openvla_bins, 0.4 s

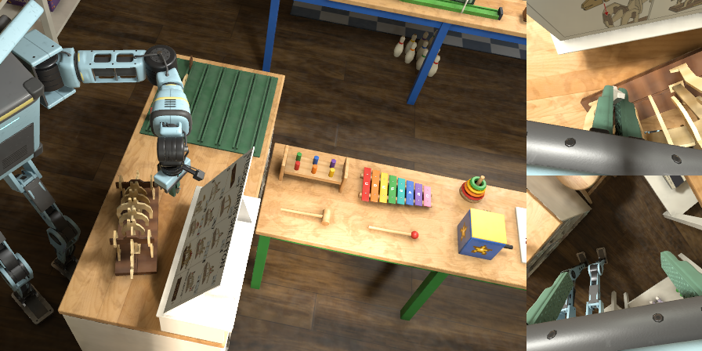R -723 271 1199, -10 58 81, -64 59 -50, 110. L -270 46 1646, -9 57 82, -55 65 -52, 5. Base. Camera 1567, 9 -58 -81

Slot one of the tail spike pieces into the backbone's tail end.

128 128 128 128 128 128 255 112 175 70 133 96 83 0 128 128 128
